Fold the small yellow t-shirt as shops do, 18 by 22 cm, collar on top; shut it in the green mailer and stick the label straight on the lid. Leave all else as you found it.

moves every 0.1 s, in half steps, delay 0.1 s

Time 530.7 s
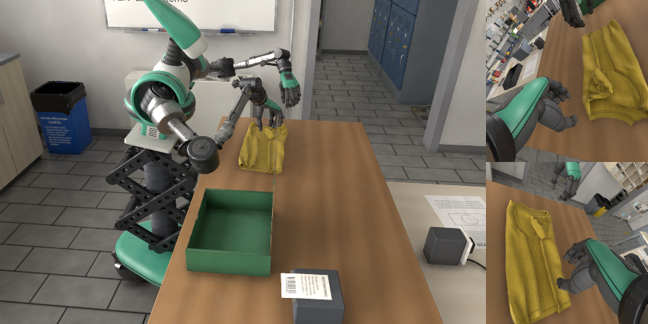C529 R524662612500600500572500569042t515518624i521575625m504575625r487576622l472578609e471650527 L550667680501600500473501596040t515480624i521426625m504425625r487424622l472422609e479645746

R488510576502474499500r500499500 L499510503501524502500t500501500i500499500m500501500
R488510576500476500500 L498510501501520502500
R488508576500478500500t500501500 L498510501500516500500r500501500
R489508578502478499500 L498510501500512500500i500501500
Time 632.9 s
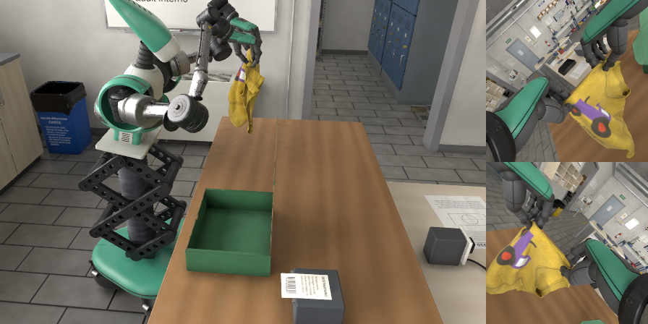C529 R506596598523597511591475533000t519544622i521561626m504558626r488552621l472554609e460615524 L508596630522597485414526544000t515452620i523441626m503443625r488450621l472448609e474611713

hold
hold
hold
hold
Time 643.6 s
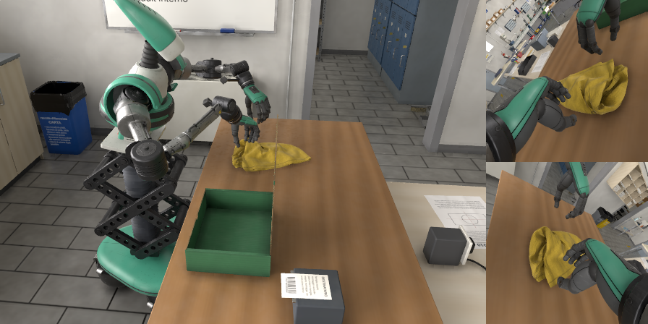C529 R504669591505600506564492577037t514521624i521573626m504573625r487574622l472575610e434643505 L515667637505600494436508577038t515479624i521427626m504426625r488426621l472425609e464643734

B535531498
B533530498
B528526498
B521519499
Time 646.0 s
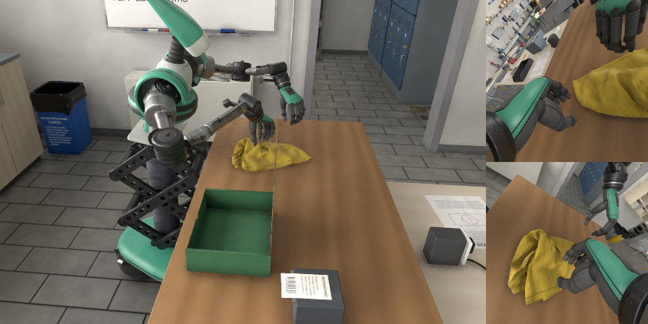C529 R516671596503600505543495590037t515521624i521573626m504573625r487573622l472575610e446639517 L550669635503600495448506585037t515479624i521427625m504427625r488427621l472425609e499646733

R479514471497472503500 L538512434502516499500i500501500m500500501l501501500
R484516472497474503500 L533514431502514499500m500501500
R486518473496478501500 L529520433502512499500
R487522475498480501500 L527526431502512499500m500501500
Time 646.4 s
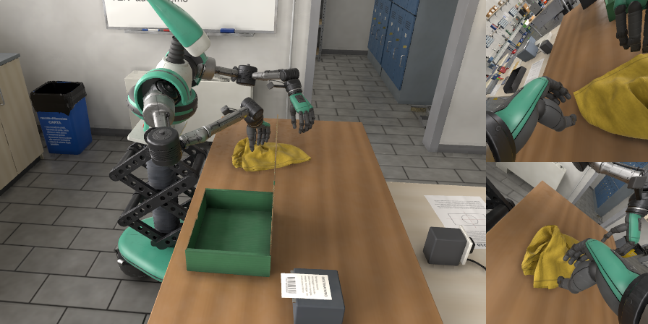C529 R512674590501600503525497597036t515522624i521573626m504572625r487573622l472575610e442638516 L558672621501600496458504591036t515478624i521428625m504427625r488427621l473426609e505646717

R487524475498482501500 L522532431502512499500i500501500r500501500
R488524479496484501500 L518532437502510499500m500501500
R492522484496486501500 L513528447502510499500e505494441
R494518489498490501500 L510522461e504492456
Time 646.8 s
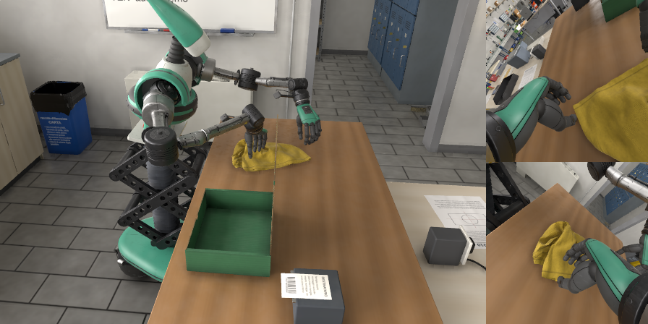C529 R510679585500600501512499599036t515522624i521573626m504572625r487573622l472575610e440637515 L562679607500600498465502594035t515478624i521429625m504428625r488428621l473426609e508645701

R497512492498492501500 L507516472500504500500
R499506496 L503510484
R499502498
hold
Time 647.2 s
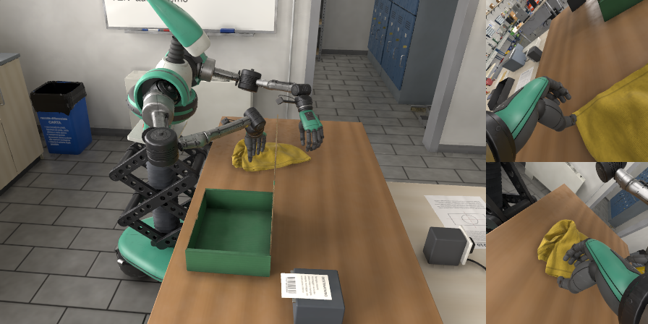C529 R510681584500600500508500600036t515522624i521573626m504572625r487573622l472575610e440638516 L563681602500600499468501595035t515478624i521429625m504428625r488428621l473426609e509644694

hold
R498504501502500499500t500501500i500498500 L499504503l500501500
R500510500506500500500t501500500i500499500r500499500l500499500 L501512502r500501500
R500518500508500499500t501505500i500497500m500499500 L501520502t501495499i500503499m500501499
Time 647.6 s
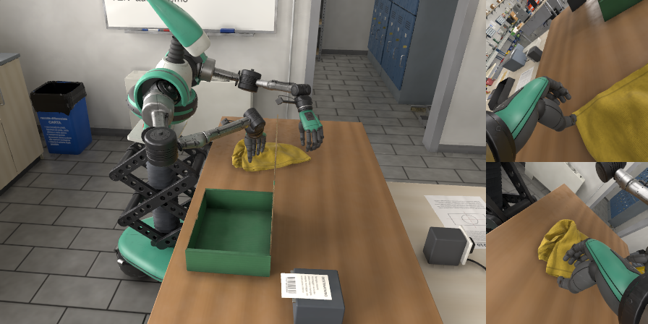C529 R509682584500600501508499600035t515522624i521572626m504572625r487573622l472575610e440638516 L563682602500600499468501595035t515478624i521429625m504428625r488428621l473426609e508645694

R501522502510500499500t500502500m500498500r500498500 L501524502t500498500i500502500m500502500r500502500l500501500
R501528502513500500500t500504499i500497499r500498500l500498500 L499530503t500496500i500502500m500501500l500502500
R500532500515500499500t500509498i500494499m500497499r500498500l500497500 L499534504t501491498i500504499m500503499
R500532500515500499500t499500500i500499500m499500500 L499534504t500499500i500501500m500501500r500501500
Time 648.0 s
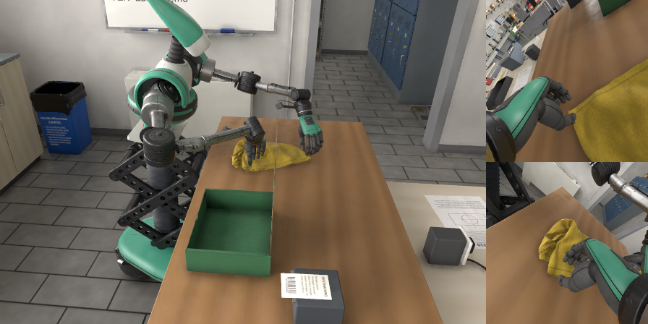C529 R510687584500600509508491599029t515525624i521569625m504571625r488571622l472573610e438638515 L563688603500600499468501595029t515475624i521431625m504430625r488430621l473428609e508647694

R500526500512500498500t500503500i500498500m500499500r500499500 L501528502t500495499i500503500m500502500l500501500
R500520500508500499500t500496501i500502500m500499500r500499500 L501522502t499504501i500498501m500500501
R500514500506500500500i500501500m500498500 L501516502
R500508500 Lt500504501
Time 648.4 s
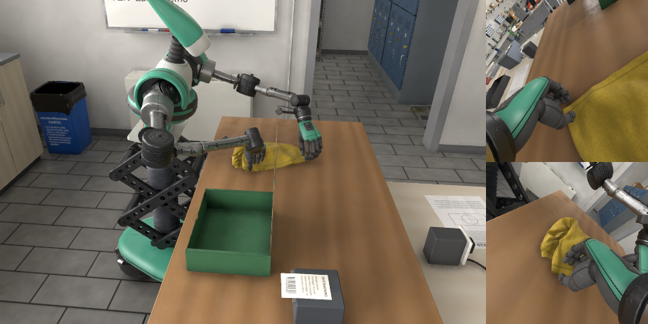C529 R510692584501599516508484598026t515528624i521567625m504569625r488569622l472571610e437639515 L563693603500600498468502595025t515472624i521433625m504431625r488431621l473429609e507650694

hold
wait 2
R498500501 L498502501
R498502501 L500504500
R500504500 L500504500
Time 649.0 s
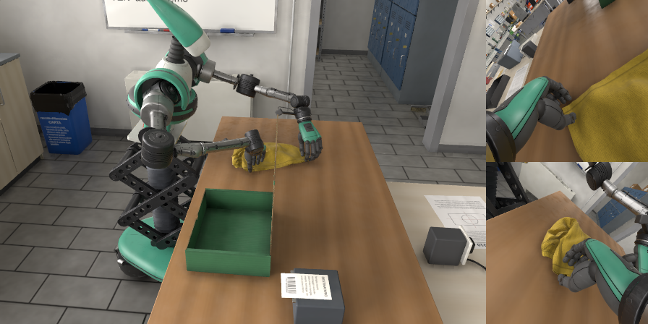C529 R510693584501598517507483598027t515526624i521568625m504568625r488569622l472571610e437639515 L563694603500600498468502595028t515475624i521432626m504431625r488431621l473429609e507650695

R500502500
hold
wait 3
R500502500 L500502500
R500504500
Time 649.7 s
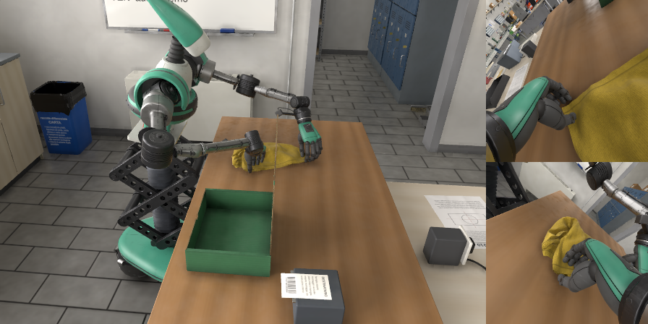C529 R510694584501598517507483598027t515526624i521568625m504568625r488569622l472571610e437639515 L563695603500600499468502595028t515475624i521432626m504431625r488431621l473429609e507651694

L498502501
hold
hold
hold
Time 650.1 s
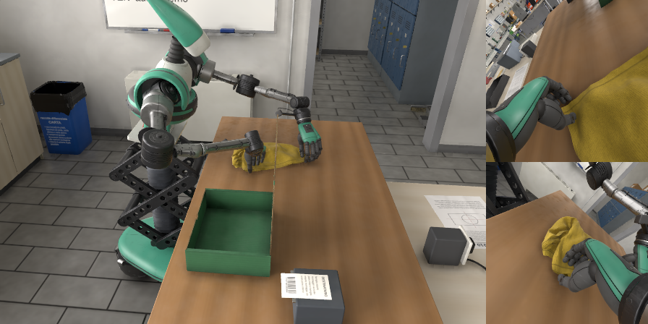C529 R510694584501599517508483598027t515526624i521568625m504568625r488569622l472571610e437640515 L563695603500600499468502595028t515475624i521432626m504431625r488431621l473429609e507651694

R499502503r500496500l501496500 Lt500498500i500502500m500501500r500505500l500505500
R499502504t500507499i500497500m500498500r500495500l501494500 L501500502t501490498i500505499m500503499r500506500l500506500
Rt502521494i500490497m501495498r500495500 L499500504t500496500i500504500m500505500r500504500l500504500
R499502504t502526491i499487496m501493498 Lt501487497i500507498m500504499r500504500l500504500
R499500504t504531486i499482494m501490497r500497500l500498500 L499500503t502474490i499514496m500507498r500503500
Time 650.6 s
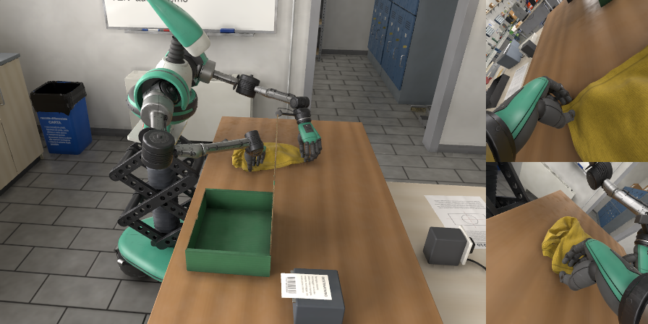C529 R510694585501599517507483598011t516538621i521562624m504565624r488564622l473566610e437640515 L563695604500600499468502595019t516469624i521436625m504435625r488436621l472434609e507651695

R499500504t503525486i499485494m500490497r500497500l500498500 L499500503t505461479i499522491m500511495r500504500l500504500
Rt503518490i500486495m500492498r500496500l500497500 L499500503t504469483m500510496r500503500l500503500
R501500504t503516491i500483493m500494498r500496500l500496500 L499500503t504478487i499518492m500508497r500503500l500503500
Rt503517491i500482493m500495499r500496500l500495500 Li499518493m501506499r500503500l500503500
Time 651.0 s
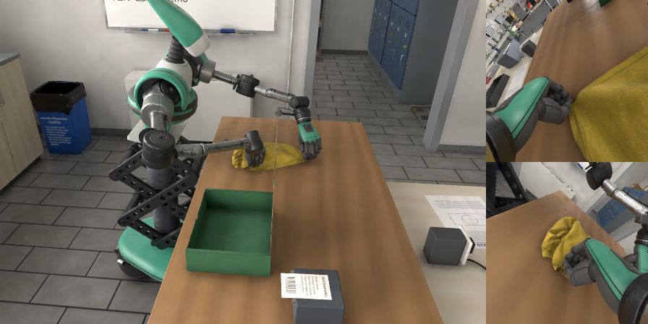C529 R510694585501598517508483598000t516553616i521558623m504556622r488560622l473563610e437640516 L563695604500600498468502595000t517449617i521442623m504444621r488440621l472438609e506651696

R499500503t503517490i498481493m500495499r500496500l500496500 L499500503t504480488i499520492m501505499r500504500l500504500
R499500503t503518489i497481492m500494498r500496500l500496500 L499500503t504480487i499521491r500504500l500504500
Rt504519488i497480491m500494498r500496500l500497500 L499500503t504481488i498521491m500505499r500504500
R501500502i501478491l500497500 Lt504480488m500506499l500503500
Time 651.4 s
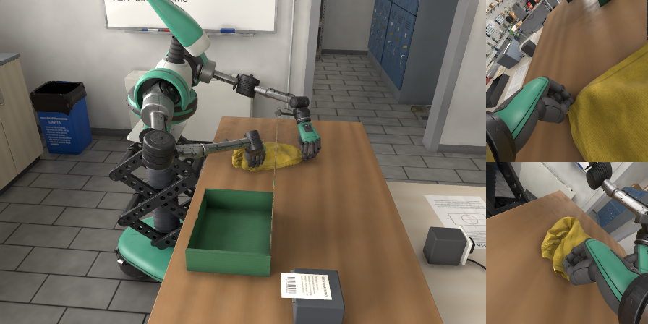C529 R510695586501598517508483598000t515554616i519558624m504553622r488556622l473558610e437640516 L563695605500600499468502595000t516444615i525448623m505447622r488445621l472443610e506651696

Rt500488508i501499501m500501503r500496500l500495500 Lt504485491i495513494m500507498r500503500l500503500
Ri500499501m500501503r500495500l500494500 Lt501519511i500493504m500497503
Rt500489507i502496501m500500503r500495500l500494499 Lt501516510i500497503m500501502r500505500l500506500
Rt500494504i501494499m500497501r500495500 Lt500514509i498499502m500502502r500505500
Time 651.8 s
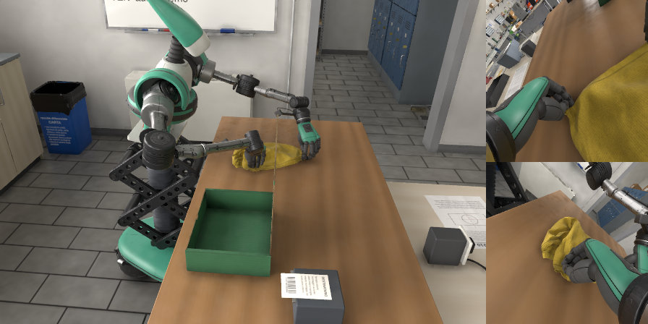C529 R510694586501598517507483598000t516547622i521559626m504552624r487551622l472552610e437641516 L563696605500600499468502595000t515443617i523448624m504446624r488448622l472446610e506651696

Rt499501501i500493500m500497501 Lt501512507i498504501m500504501r500505500
Ri500493499m500496500 Lt501510506i498505500m501505500
Rt500503500i500492499m500496500 Lt501509505i499506499m501506499
Rt501508497i499491497m501497499 Lt502503500i498509496m501506497
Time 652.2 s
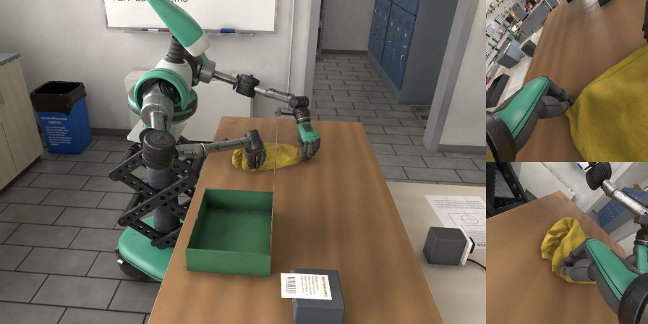C529 R510694586501598517507482598000t515544625i521554627m504549625r487547622l472549609e437641516 L563695605500600498468502595000t514444621i523445627m503448627r488453622l472451610e506651696

R500500500t503525488i498483492m501493496 L500500500t504484491i497521491m501512494
Rt505540477i497475488m501489494 Lt506470480i495528486m502516491
Rt507543473i498474486m501489493 Lt507469480i496528486
Lm504515492
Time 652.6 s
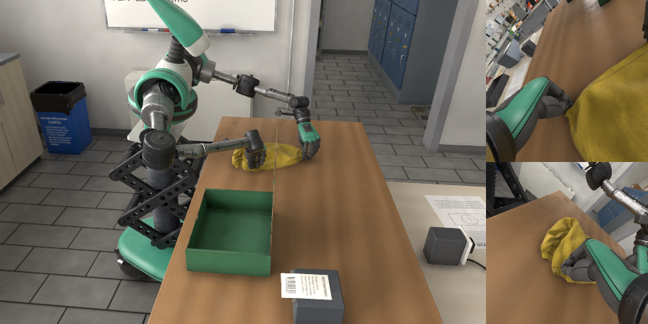C529 R510694586501598517507483598000t515545624i520552626m506547625r487547622l472549609e437641516 L563696605500600499468501595000t513442620i521450625m502451626r488453622l472451610e506651696

Rt506541474
Lt507471480
Ri497474486
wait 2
R500494500 L500494500
R498488501 L502488499
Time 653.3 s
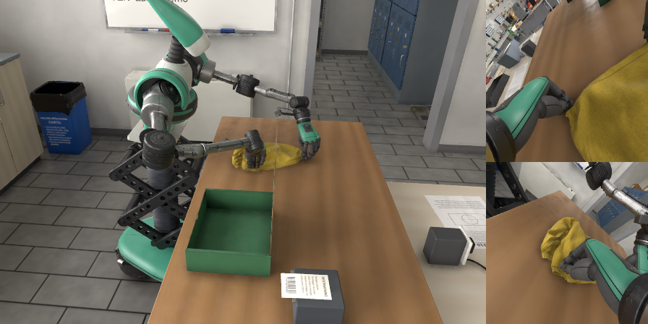C529 R510694586501598517507483598000t514549623i522553626m504547624r487547622l472549609e437641516 L563695605500600499468502595000t513441620i522450626m503451626r488453622l472451610e506651696

R499478503 L503480501
R498472505 L503476503
R498466507 L505470502
R498464507498500501500 L508466504500502500500
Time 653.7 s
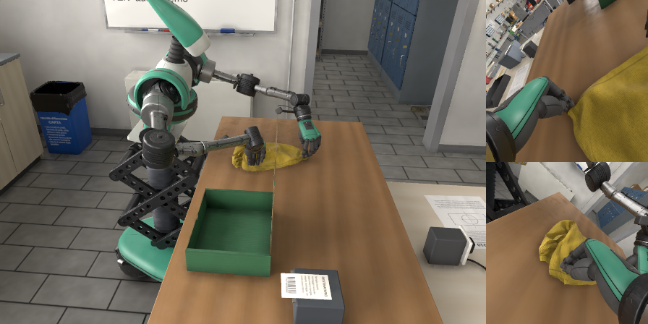C529 R510690587501598517507483598000t514549623i522553626m504547624r487547622l472549609e437640515 L563692605500600499468502595000t513441620i522450626m503451626r488453622l472451610e507650696

R497460510496498499500t501501499i499494498m500502500r500502500l500501501 L508464504500504500500
R495460510494498500500t501498499i500496499m500502501r500504500l500504500 L506466506500506500500
R496460512492496501500 L506464506500506500500t501514505i499500499m501498499r500496500l500499500
R496462514492496501500t500504497i500493498m499500500 L505464509500506500500t501516506i500499499l501496500
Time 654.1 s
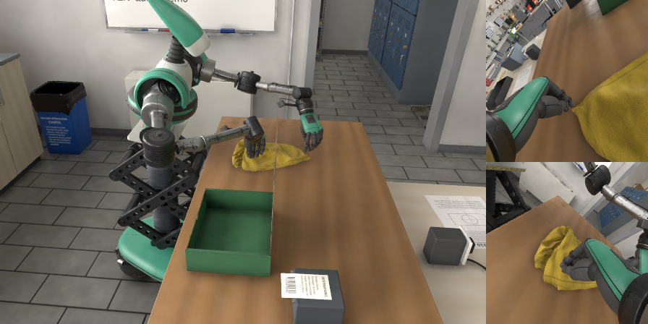C529 R509682589501599515507485599000t515547624i522554627m504549624r487549622l472550609e438638515 L565685606501600499470502595000t513441620i522450626m503451626r488453622l472451610e508647696

R496466514494498500500t500504497i499494498 L505468509i500500498m501499500
R498472511496498499500t499500499i500498499m499502501 L506474511500504500500t500506502i500505497m500502499
R497478510 L505480507t499515505i500500499m500501500
R498484507498500501500m500502501 L502486506500502500500t498515504i500500501
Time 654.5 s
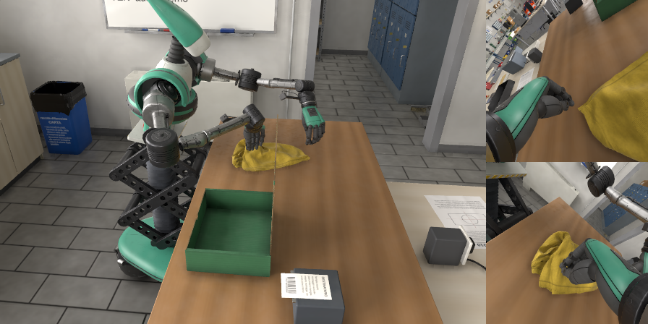C529 R508676591501599510505490599000t514544623i522551626m503548624r487551622l472553609e441639516 L566679608501600498473502596000t514443621i523449624m503449627r488450622l473447610e509644696

R499492504498500501500t500503499 L501492502t498512503i500500501
hold
Lt498511503i501500500
hold
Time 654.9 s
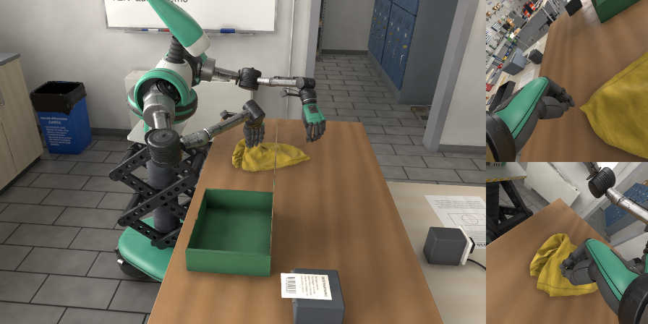C529 R508674592501600509504491600000t513542623i522549625m503550625r487551622l472553609e442639516 L567677608500600498474502597000t514445620i524450625m503450626r488449622l473447610e509643696

Rm501499500 Lt497510503
Li501499501
hold
Lt496510503
Li501498501
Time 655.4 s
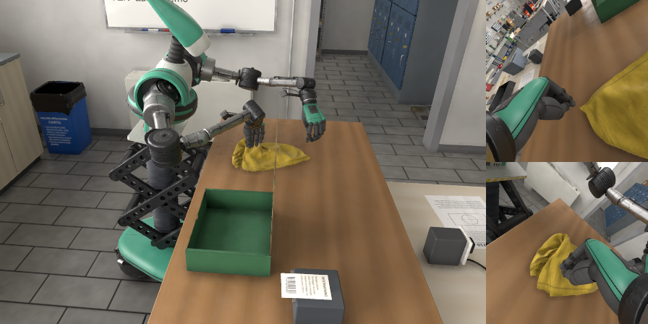C529 R508674592501600509504491600000t513542623i522549625m504550626r487551622l472553609e442639516 L567677608501600498474502597000t514446620i525451625m503450626r488449622l473447610e509643696

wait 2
Lt496511503i501498501m500499500
Lt495511503
hold
Rt500503498 Lt495509502
Lt495508502
Li501498501
Rt500503499 Li502498500
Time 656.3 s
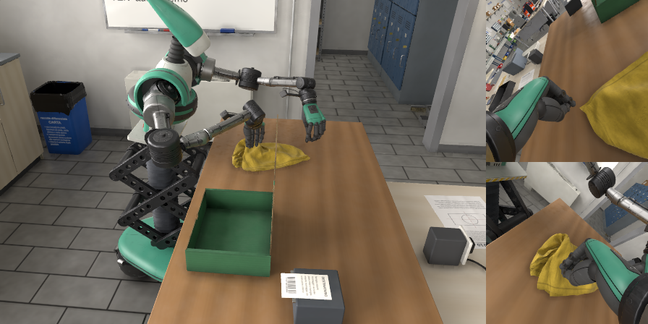C529 R508674592501600509504491600000t513542623i522549625m504550625r487551622l472553609e442639516 L567677608501600498474502597000t514448619i525451625m503451625r488449622l473447610e509643696

R496496495 L496498499t495509503i502497501r500499500
R492494488498502501500i501502501 L488498496t495512503i503494502m499497501r500498500l500499500
R486492479498506501500t500501499i501505501m500501499r500501500l500501501 L478496493t494519503i501489502m499490501r500492500l500495500
R483490474498506501500t500498500i501506502m500502500r500502500l500502501 L471496489500498500500t494514503i500495501m499495501r500497500l500497500
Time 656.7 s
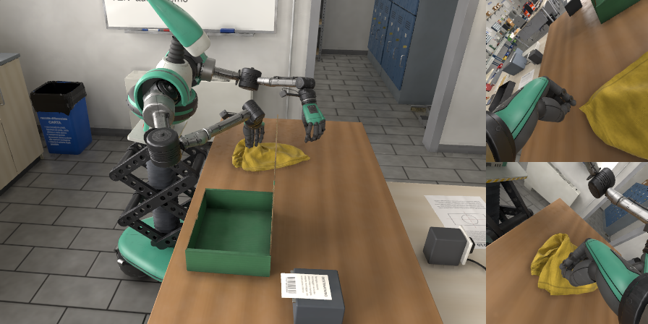C529 R508673591501600508505492600000t513541623i522549625m504550625r487551622l472553609e441638516 L566677608500600498474502597000t514450619i527448626m503451625r488449622l473447610e509643696

R480488467498508501500t499490501i501510501m500509501r500508500l499507500 L463494485500496500500t496513501i499494500m500492500r500493500l500493500
R478484461498508501500t499495501i501508502m500504501r500504500l500503500 L458496483503496501500t500503501i499495500m501498500r500498500l500497500e500500511
R475484460498510501500t500492501i500509500m500508500r500508500l500506500 L455496482503496501500t502507501i499491500m501493500r500493500l500494500e500498511
R476486462498510501500t501499500i499506500m500502499r500502500l501502500 L456496484t503500501i499491500m501499500r500499500l500498500
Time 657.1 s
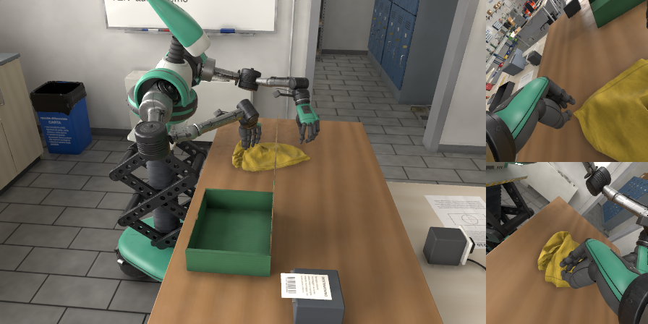C529 R504671584501600507510493599005t513535623i523555627m504556626r487556622l472558609e433631514 L559676605500600499472501596008t509467622i526445627m503442626r488442621l473440610e509644698

R477490466498510501500t501494500i499509499m500507499r500507500l500507500 L457498485500498500500t503505501i499491500m500494500r500494500l500494500
R479490469496508501500t501499500i499501499m500502500r500501500l500502500 L457500485500498500500t502500501i498498499m500499500r500499500l500498500
R479492471496508501500t501494501i499505499m500507501r500506500l500507500 L454504484t502506501i498496499m500494500r500493500l500493500
R482490472496506501500t501498500i499501499m500503500r500502500l500503500 L452508483501498502500t502500500i498501498m501499499r500499500l500499500
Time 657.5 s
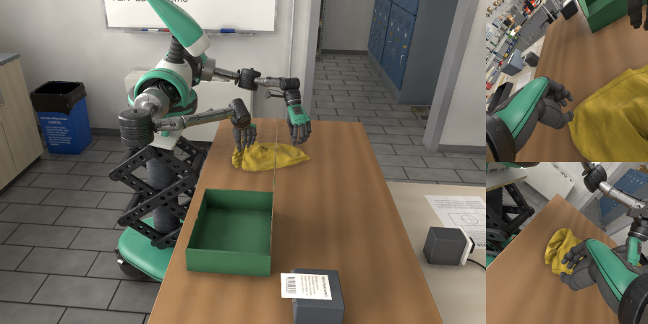C529 R499668577501600505517495598016t514531623i522564627m504561625r487562622l472563609e423620514 L549676602500600500470501595019t512470624i524435627m503437626r488437622l473435610e508645700

R483492474496506501500t501494500i500506499m500506500r500507500l500507500 L450512484t502505500i499495499m501494499r500494500l500494500
R483492476t501499501i500500499m500501500r500502500l500502500 L448516484500500500500t501500500i499500499m500499499r500499500l500499500
R484494478498506501500t500496501i500504500m500505500r500505500l500505500 L450522485t501506500i499494500m500494500r500494500l500494500
R484494478496506501500i499502500m500503500r500502500l500502500 L455526486t500502500i499498500m500498500r500498500l500498500
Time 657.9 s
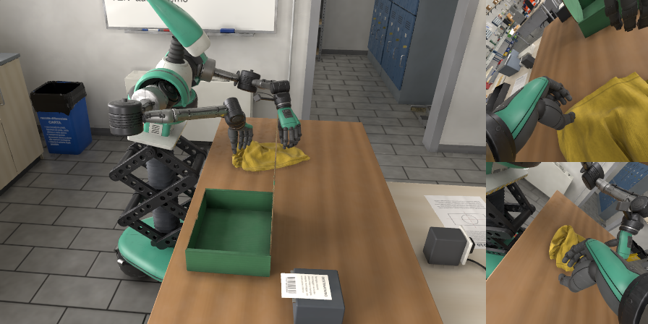C529 R495667571501600503521497598025t515527624i522567625m504566625r487567622l472569609e416613515 L539678599500600500470500595025t514473624i522433625m504433625r488433622l473431610e508648701

R485494480496506501500t500496500i499505500m500505500r500505500l500505500 L462528488t501507500i499493500m500493500r500493500l500493500
R487496481496504501500t500499500i500501500m500501500r500501500l500501500 L469530490t501501500i500499500m500498500r500499500l500498500
R488498483498504501500t500496500i500504500m500504500r500504500l500504500 L478534493t501506500i500494500m500494500r500494500l500494499e496510501
R488498485t500499500i500501500m500501500r500501500l500501500 L487536494t500506500i500495500m500495500r500495500l500495499
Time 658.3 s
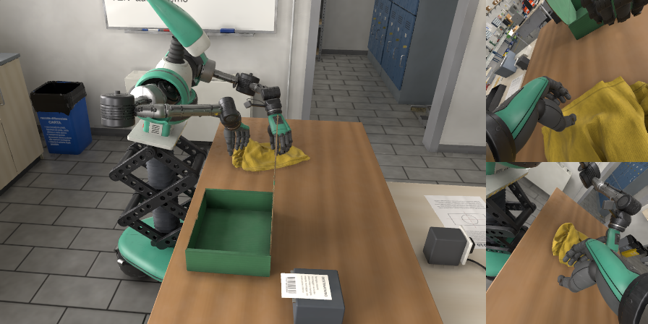C529 R492666567500600501525499597031t515524625i521570625m504570625r487571622l472573610e410609518 L531684596500600500470500595035t515478624i521428625m504428625r487427622l473425610e506651701

R491498486t500496500i500504500m500504500r500504500l500504500 L495536498m500495500
R494500489t501499500i500501500m500501500r500501500l500501500 L497536499
R495500493t501497500i500502500m500502500r500502500l500503500 L497532499i500499500
R496500495i500501500m500501500 L500524500
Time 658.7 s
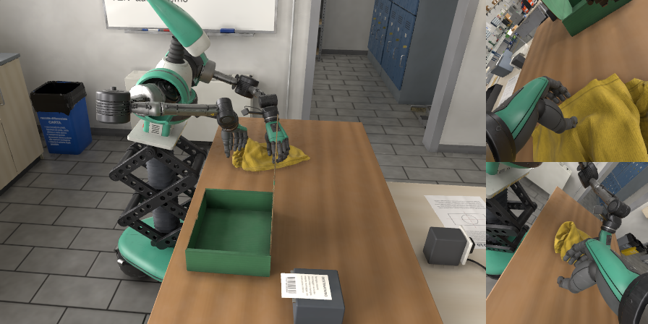C529 R491666564500600500526499597037t515521625i521573625m504573625r487574622l472576610e407607519 L529691595500600500470500595045t515483624i521423625m504423625r487423622l472421609e505654701

Rt500498500 L500512500
hold
hold
L500502500t501500501
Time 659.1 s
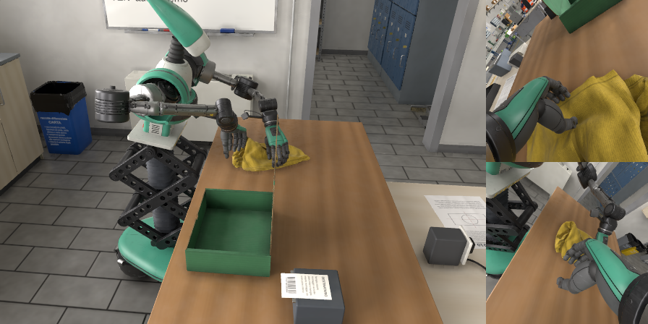C529 R490666563500600500526500597040t515519625i521574625m504574625r487574622l472577610e407606519 L529695595500600500470500595046t515484624i521423625m504423625r487423622l472421609e505655701

L500504500
L500504500
Lt501499500
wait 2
L499504503t501495500i500502500m500501500r500505500l500505500
L499506503t501485498i500508499m500504499r500506500l500506500
L499506503t503470492i500515497m500508498
L499506503t505457484i499523494m500513497r500504500l500504500
